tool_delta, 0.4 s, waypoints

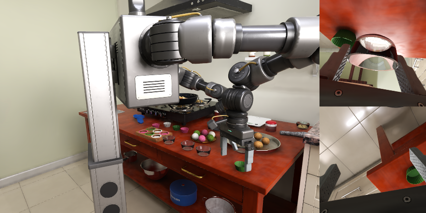R 245 335 634, 0 100 0, -33 0 94, 110. L 356 383 841, 20 77 -61, 95 0 31, 70. Base. Camera 451, -1 21 98, 100 4 0

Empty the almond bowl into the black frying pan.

R500500500500501500500 L523500530499500500522 B500500500
